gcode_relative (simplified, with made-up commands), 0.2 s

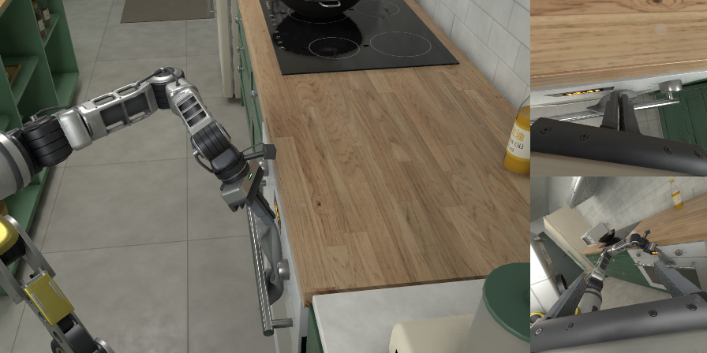R 351 -88 1153, -9 99 -12, 93 4 -35, 110. L 482 431 847, 47 24 -85, 43 -90 -1, 5. Camera 1020 -247 1616, -50 62 -61, 78 62 -1

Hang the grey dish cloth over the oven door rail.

T2 G91 G1 X-7.1 Y-7.4 Z-32.6 A0.0 B0.0 C0.0 S6.6
